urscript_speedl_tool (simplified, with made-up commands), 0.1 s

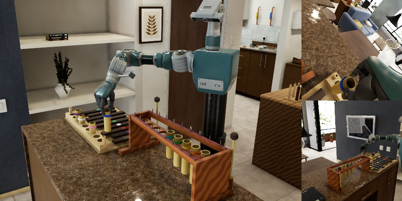R -201 483 1274, 0 100 -1, -56 -1 -83, 16, tips 15 25 124, 15 67 125, 7 45 63, -10 43 56, -22 42 51. Base. Camera 663, 0 32 95, 100 -1 0

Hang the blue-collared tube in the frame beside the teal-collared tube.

speedl(in_tool([0.070, -0.099, -0.193, -0.05, 0.02, -0.02]), a=5)
rq_move(254)
set_thumb([0.000, 0.000, 0.000])
set_index([0.000, 0.000, 0.000])
set_middle([0.000, 0.000, 0.000])
set_ring([0.000, 0.000, 0.000])
set_little([0.000, 0.000, 0.000])
set_base([0.000, 0.000, 0.00])
